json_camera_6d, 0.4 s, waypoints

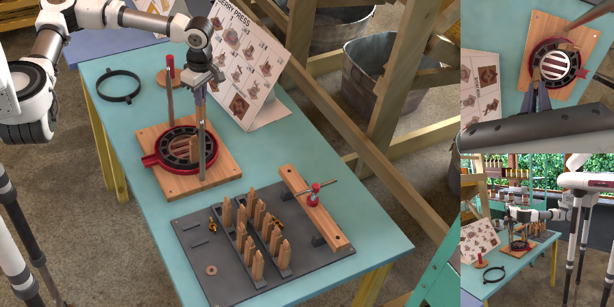R -85 -151 1457, -3 69 72, -59 57 -57, 6. Base. Camera 1135, 3 -69 -73
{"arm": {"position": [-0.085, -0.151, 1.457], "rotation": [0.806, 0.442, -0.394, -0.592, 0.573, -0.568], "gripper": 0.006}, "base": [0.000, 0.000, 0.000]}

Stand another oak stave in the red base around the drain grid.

{"arm": {"position": [-0.090, -0.143, 1.478], "rotation": [0.821, 0.427, -0.379, -0.570, 0.584, -0.578], "gripper": 0.000}, "base": [0.000, 0.000, 0.000]}
